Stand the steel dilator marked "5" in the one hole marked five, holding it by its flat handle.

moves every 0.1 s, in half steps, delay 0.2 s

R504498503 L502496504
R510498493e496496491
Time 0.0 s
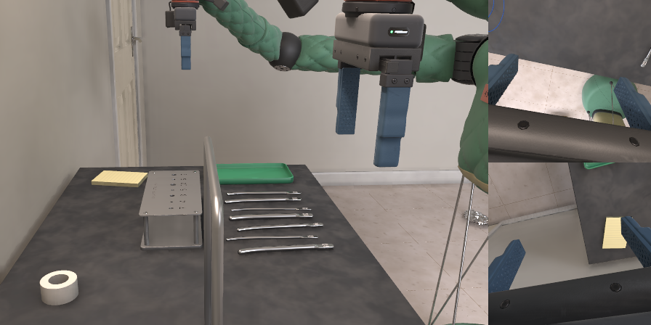C517 R468535538500600500512500401110e535531632 L534535370500600500488500599110e644533336

R522500476499500503500e497480493 Le487502501
R541500455498500505500e497458495
R555502434499500507500e500438491 Le486506507
R562502425499500507500e500424487
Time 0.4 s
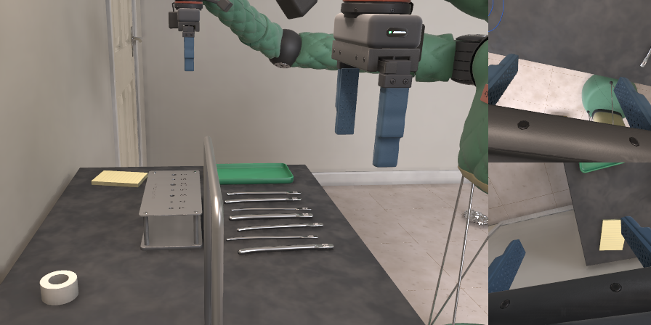C517 R472536533498600500512500401110e535526633 L534535370500600500488500599110e644531336

R562510425499500507493e501426479
R561506423497500508500e498434468
R564512424497502508492e491470458
R563512422497500508500e484496448
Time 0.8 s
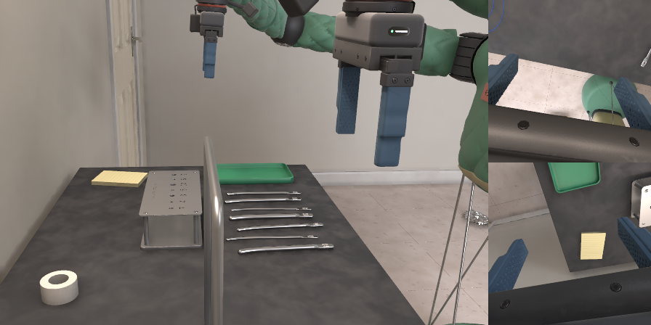C517 R486537516492600500512501401103e536509631 L534535370500600500488500599110e644533336

R559512424499500507493e483504444
R563514422499500507500e482506438
R560516426497500508492e484508441
R560518426498500510500e485506439
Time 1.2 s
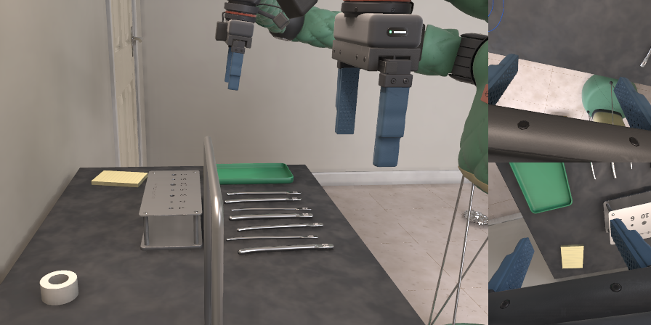C517 R499541498486599499511501401088e534508621 L534535370500600500488500599110e643533337

R561522423498500510492e485506430
R558524426498500510500e487506429
R558528426498500510492
R558530426498500510500
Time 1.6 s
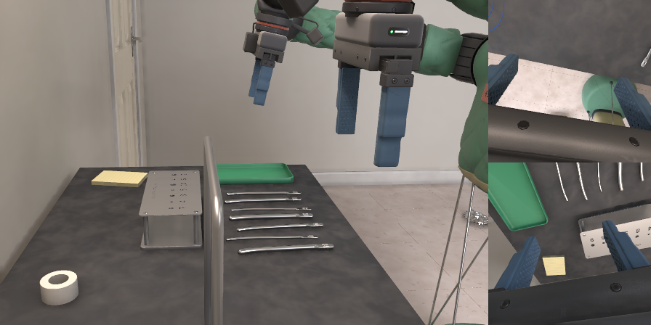C517 R512546482479598498511500401072e531507608 L534535370500600500488500599110e643533337

R558534426499500512492
R555538428499502512500
R555542428499502512494e495512418
R552546432497500512500e498514419
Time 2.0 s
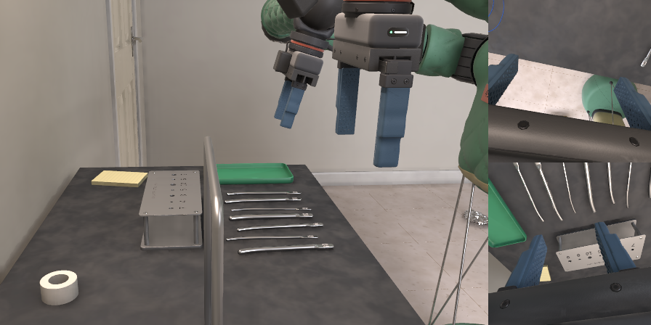C517 R524554465471596498510501401056e530509592 L534535370500600500488500599110e643533337

R550552432498500514500e500518419
R546558437498500514500
R540562444498500514500
R535568448498500514500
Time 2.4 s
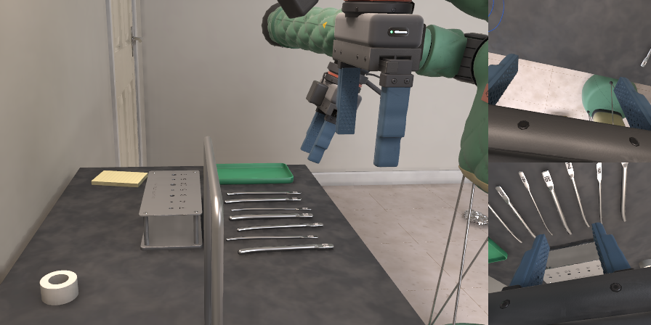C517 R534566450462592497510500400050e530511576 L534535370500600500488500599110e643533337

R533574452498500514500
R524568462497500512500e507532439
R516550477498500510500
R508528489499500507500
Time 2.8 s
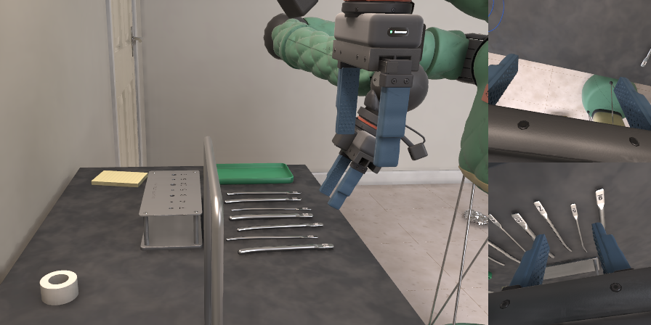C517 R541582440453588496509500400050e531517562 L534535370500600500488500599110e643533337

hold
hold
hold
hold
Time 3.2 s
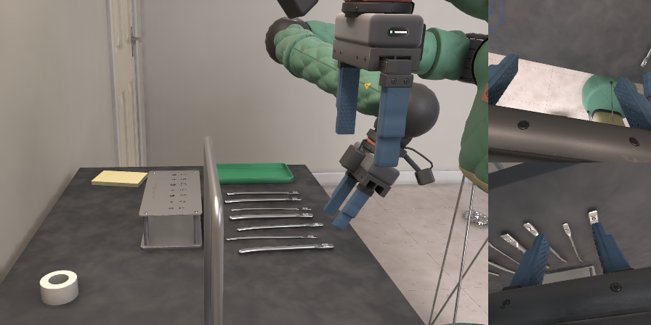C517 R541586438450586495509500400050e531519559 L534535370500600500488500599110e643532337

hold
R504494503
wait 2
R499498503500500500472
R486504504
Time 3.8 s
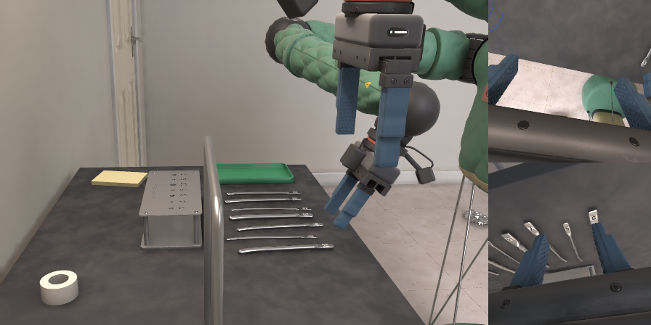C517 R542586438450587495509500400050e531519560 L534535370500600500488500599110e643532337

R471512505
R460520505
R459524506
R468520506500502500500
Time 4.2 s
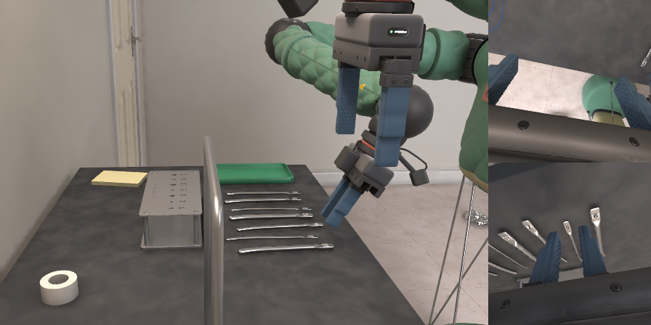C517 R537588438450587496509500400022e531521561 L534535370500600500488500599110e643532337

R484512503
R496504500
R500500500e501504493
hold
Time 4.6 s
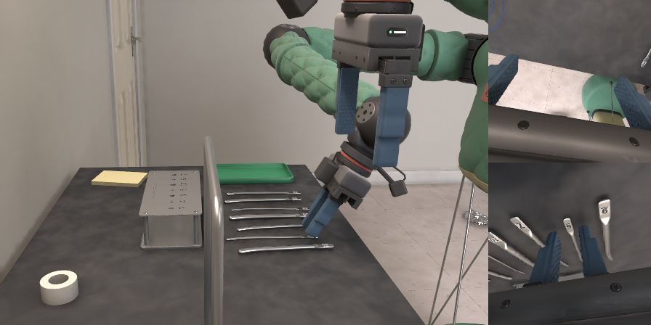C517 R531593439450587496508501400022e530523562 L534535370500600500488500599110e643532337

hold
hold
R502500504498500501500
R501502502
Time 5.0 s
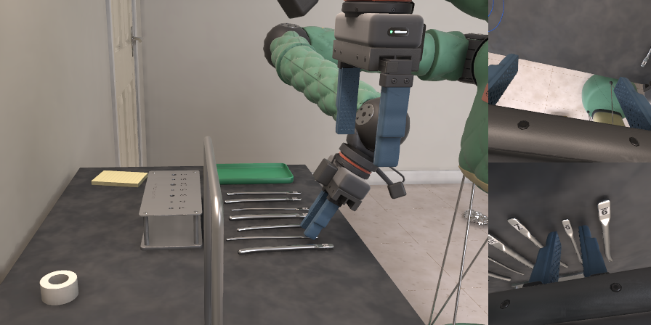C517 R531593439450587496508500400022e530523562 L534535370500600500488500599110e643532337

R501504502
R503504501
R503502501
R503502501
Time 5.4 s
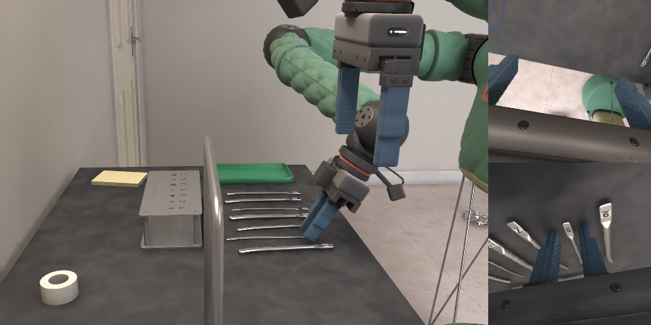C517 R531594439450587496509500400022e530524562 L534535370500600500488500599110e643532337

R501502502499500498478
R501496502500500500500
hold
hold
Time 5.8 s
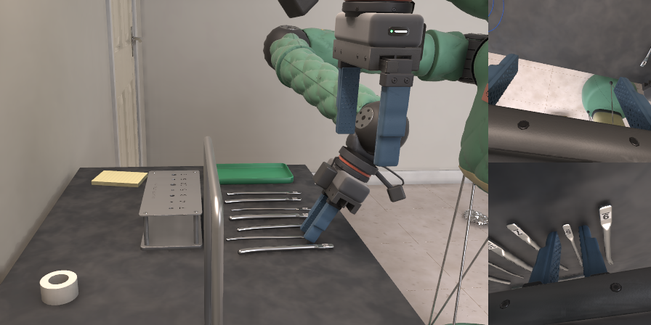C517 R531594439450587496508500400008e530524562 L534535370500600500488500599110e643532337

hold
hold
hold
R501482502
R499464503503496501500
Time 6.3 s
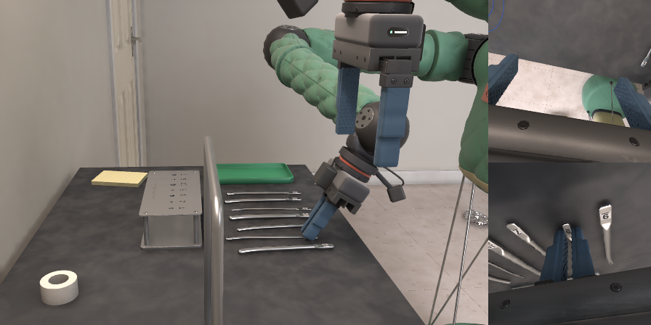C517 R531594439450586496508500400007e530524562 L534535370500600500488500599110e643532337

R495444503516484501500
R490432502532470503500e511436473
R483428506539462504500e515426471
R477430508540462506500
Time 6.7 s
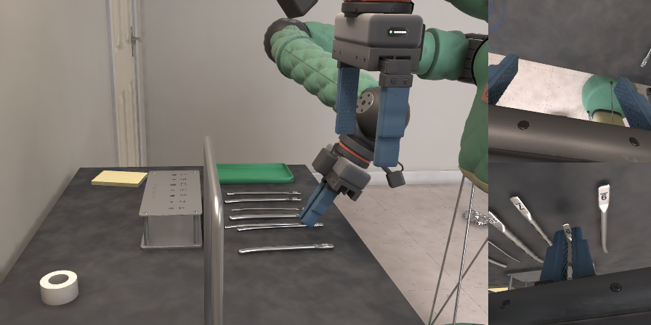C517 R529584439449586500521512403007e531514561 L534535370500600500488500599110e643532337

R469434510540462506500
R466436512539462504500
R461438516539462504500
R457440518540462506500e517446485
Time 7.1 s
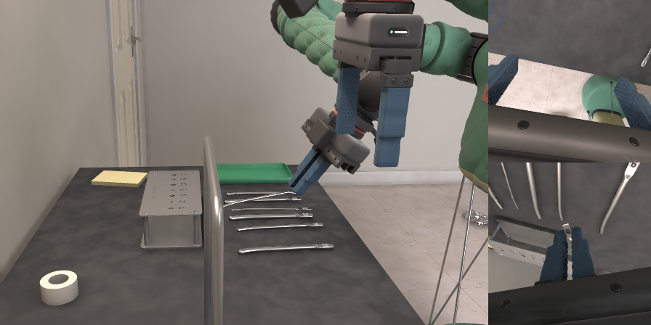C517 R523570440445583510546540421007e535500558 L534535370500600500488500599110e643533337

R453444518540462506500e518448487
R451446518539462504500e516456492
R450450521539462504500
R448452522540462506500
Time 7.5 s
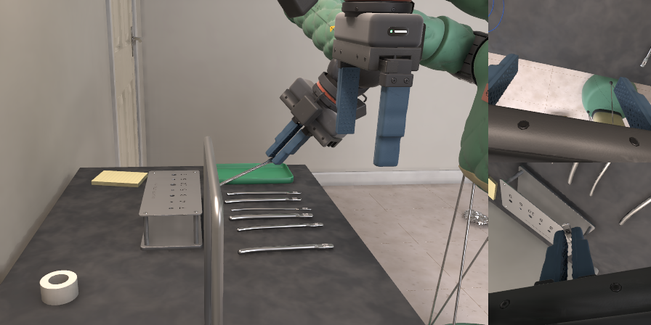C517 R512559444438577517563561453007e539487558 L534535370500600500488500599110e643532337

R447456523540462506500
R447460523537462505500
R447462525537462505500e512472501
R447466525539460504500e512472501
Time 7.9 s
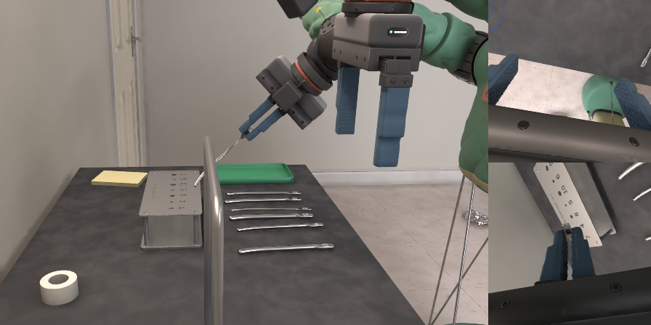C517 R500550448430569520569572492007e541478560 L534535370500600500488500599110e643532337

R451468523539460504500
R451472523540462506500
R454478524540462506500
R457482522537462505500
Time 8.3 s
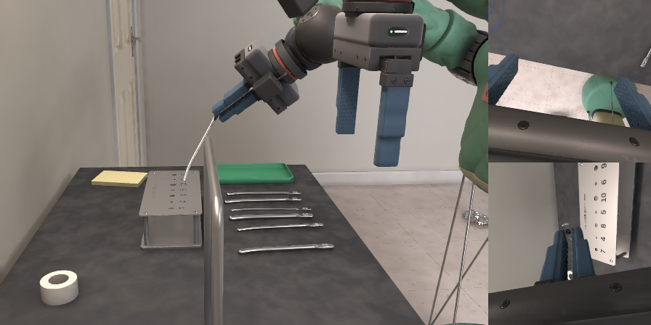C517 R489544453423561518563570534007e544470564 L534535370500600500488500599110e643532337

R461484520537462505500e505488506
R464488521539462504500e507486506
R467492520539462504500e505490506
R473496517539462504500e502494508
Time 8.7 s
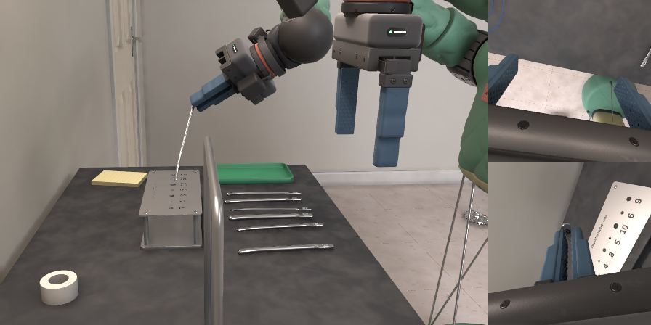C517 R479541457416554511545556569007e546465568 L534535370500600500488500599110e643532337

R478500515539462504500e503496505
R484504514537464505500e502496504
R492508511526472503500e499502498
R498506505513486500500e495508494
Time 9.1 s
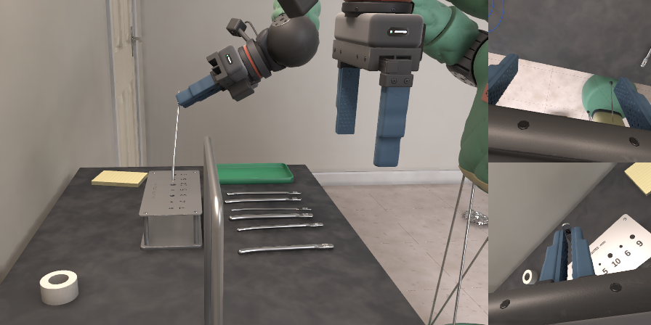C517 R474542460413549502521533592007e548461572 L534535370500600500488500599110e643533337

R502504504506494499500
hold
hold
hold
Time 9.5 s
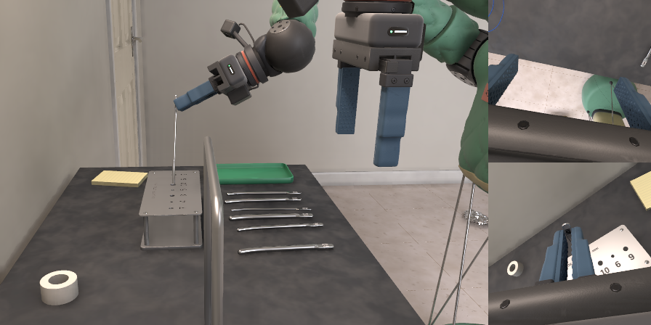C517 R473543460413549499514527595007e548460572 L534535370500600500488500599110e643532337

R502498504498500501500
R502502504496500502500
R502504504496500502500
R502504504
R502504504
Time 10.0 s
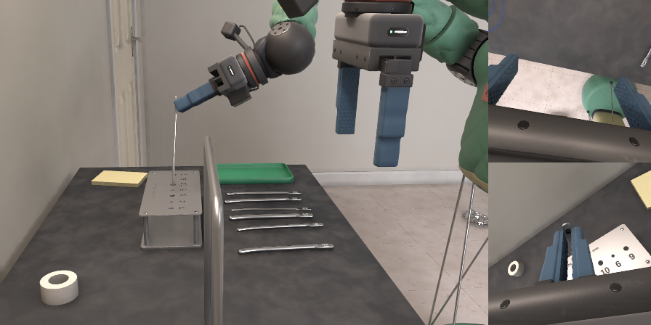C517 R473544460412548498514528595007e548461573 L534535370500600500488500599110e643532337

R504502503
R503502501
R501502502
R502502504
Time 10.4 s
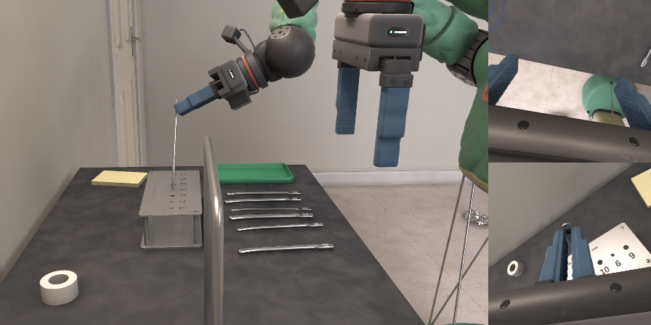C517 R473546460412548498514529595007e547462573 L534535370500600500488500599110e643532337

R502502504
R503502501
hold
R502500499502500499500
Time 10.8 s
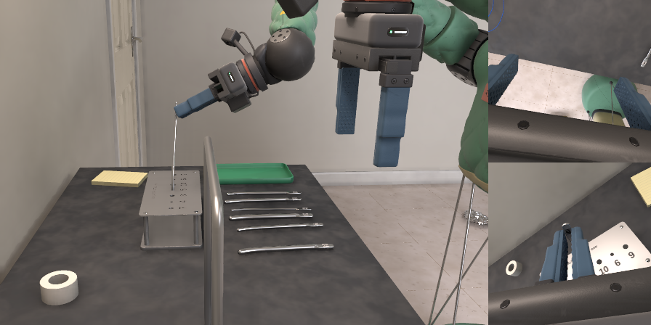C517 R473547460412548499514528595007e547462572 L534535370500600500488500599110e643532337

R501502497504500500500
R500504496504500500500
R502504495506500499500
R502502495506500499500
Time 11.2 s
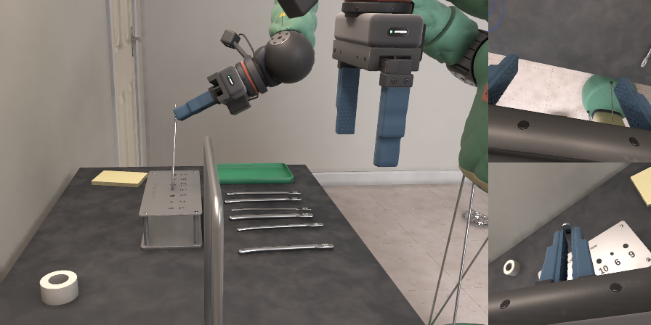C517 R473548459412548500514526596007e547463570 L534535370500600500488500599110e643532337

R501502497504500500500
R501502497504500500500
R501502497506500499500
R500502496506500499500
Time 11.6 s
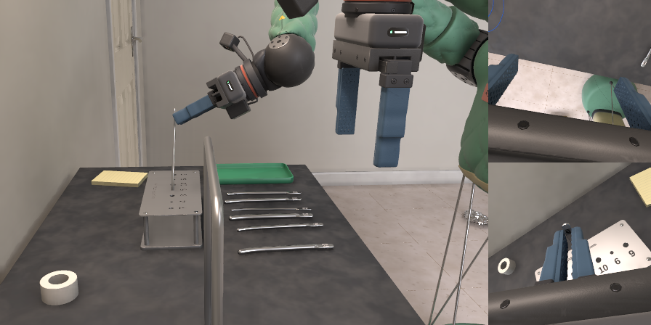C517 R473549458413549502514522597007e547463567 L534535370500600500488500599110e643532337

R502504495506500499500
R502504495506500499500
R501502497504500500500
R501502497504500500500
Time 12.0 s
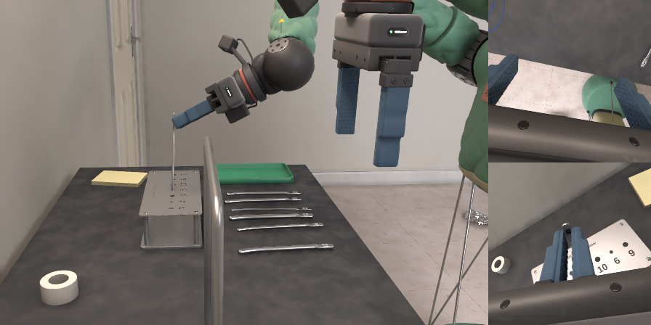C517 R473551456413549504514516598007e548464564 L534535370500600500488500599110e643532337

R501504497506500499500
R501504497506500499500
R502504495506500499500
R502504495e500516471
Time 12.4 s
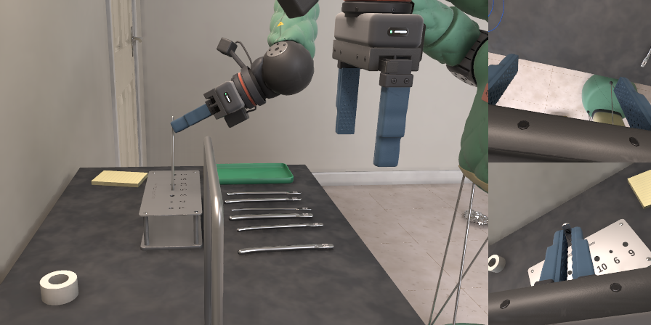C517 R473552455413549507514512598007e548465561 L534535370500600500488500599110e643532337

R501504497504500498500
R501502497506500499500
R501504497506500499500
R501506497504500500500
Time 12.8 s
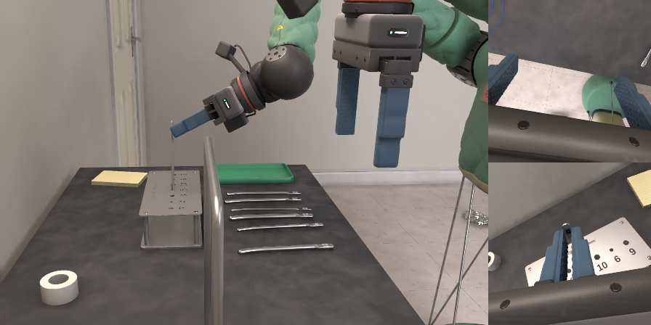C517 R472554454414550509514508599007e549465558 L534535370500600500488500599110e643533337

R502504499504500500500
R503504501
R501506502
R501508502
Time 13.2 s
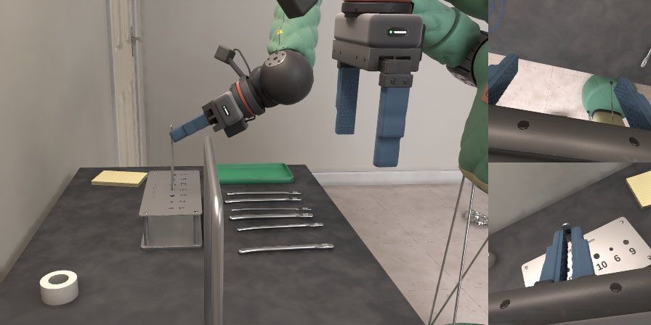C517 R472556453414550510515505599007e549466556 L534535370500600500488500599110e643533337

R501508502
R503506501
R504502503
R504500503
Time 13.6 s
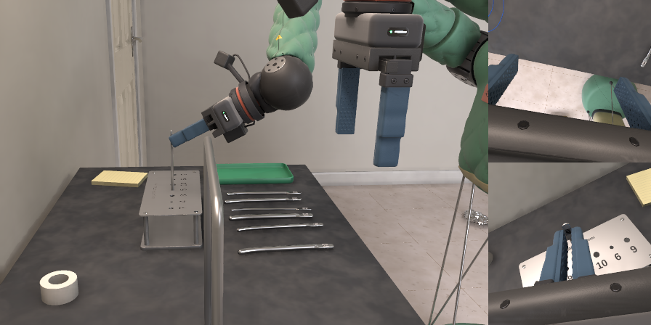C517 R472558453414550510515505599007e548468555 L534535370500600500488500599110e643533337

R501500502
R501500502
hold
hold
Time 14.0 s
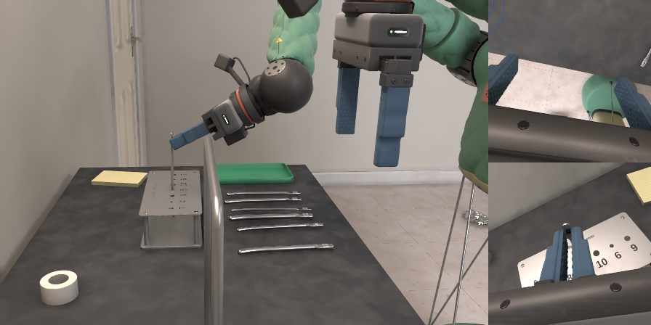C517 R472559453414550510515505599007e548468555 L534535370500600500488500599110e643533337

hold
R502498504500500500533
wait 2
R503496501
hold
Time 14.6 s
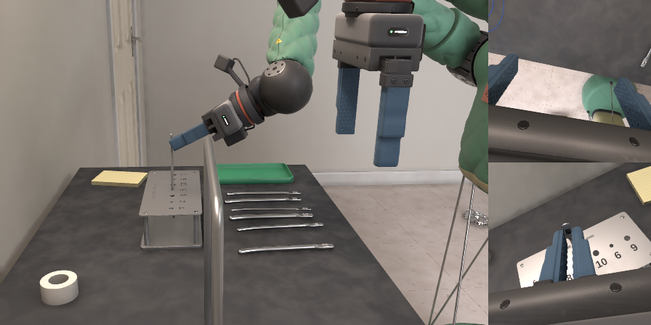C517 R472559453414550510515505599030e548468555 L534535370500600500488500599110e643533337

hold
R508492503500500500530
R516484501
R530468499500500500539
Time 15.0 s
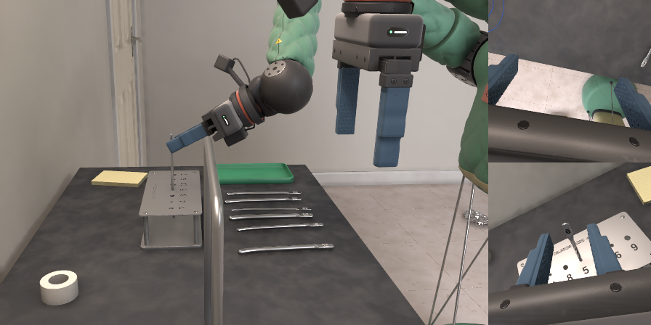C517 R473559453414550510514505599060e548468555 L534535370500600500488500599110e643533337

R545450497e515476491
R556432496500500500519e522464494
R559416494e526460499
R554416497e524464500
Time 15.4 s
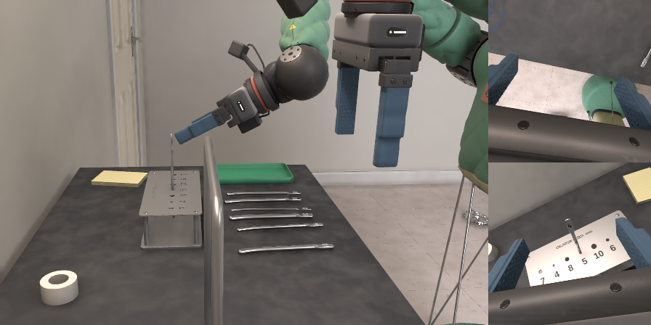C517 R481549452414550510514505599109e552460556 L534535370500600500488500599110e643532337

R539428497e519474498
R522448501e511486495
R510476502
R503492501
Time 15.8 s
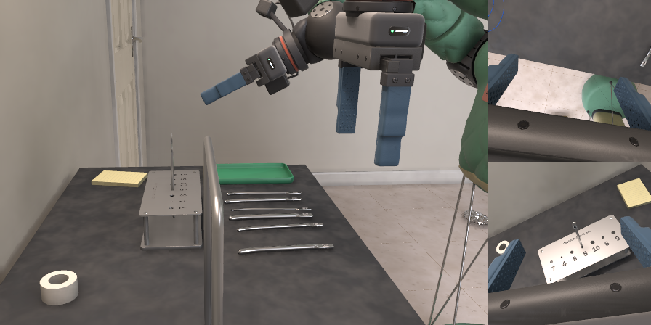C517 R490534451414550510514505599109e558451559 L534535370500600500488500599110e643533337

hold
hold
hold
hold
hold
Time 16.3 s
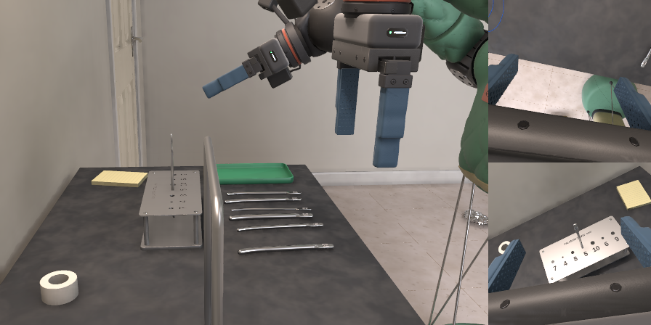C517 R490534451414550510514504599109e558451559 L534535370500600500488500599110e643532337

hold
hold
hold
hold
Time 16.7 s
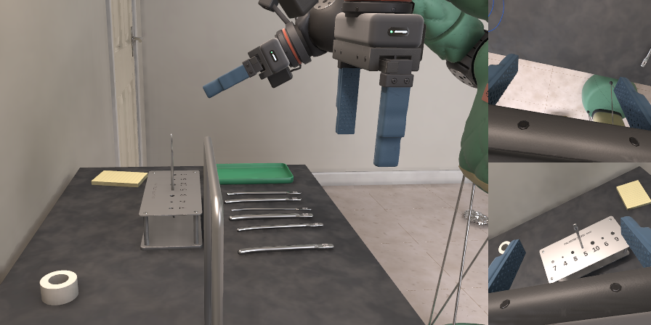C517 R490534451414550510514504599109e558451559 L534535370500600500488500599110e643532337

hold
hold
hold
hold
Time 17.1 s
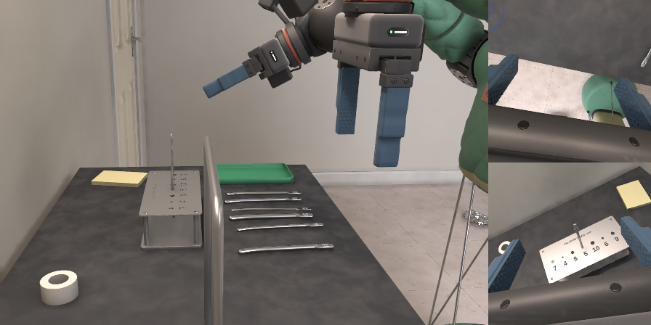C517 R490534451414550510514504599109e558451559 L534535370500600500488500599110e643532337

done
